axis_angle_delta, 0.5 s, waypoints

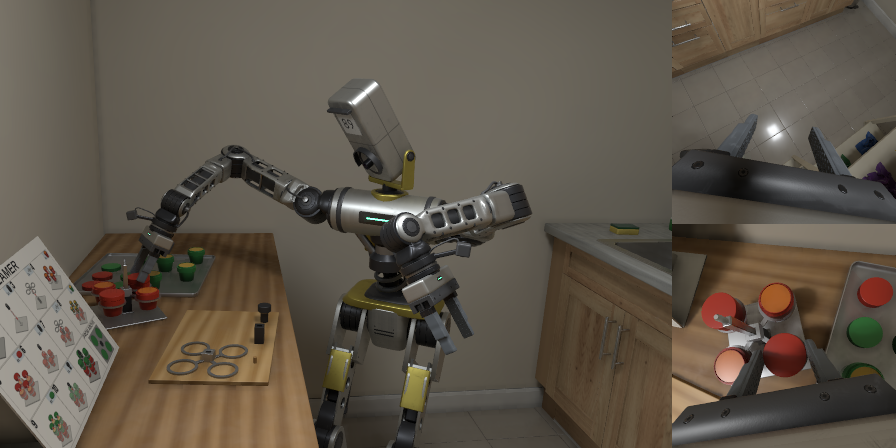R 379 -569 91, 41 -28 -87, -57 -82 0, 57. L 572 298 179, 11 58 -81, 98 -19 0, 72. Base. Camera 1516 439 607, -90 -36 -24, -38 92 4

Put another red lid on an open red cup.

right position: -0.1 0.0 0.0; rotation: -0.69 -0.35 -0.63 0.1; gripper: 7.4
left rotation: 0.02 0.10 -0.99 0.5
base: 0.0 0.0 0.0
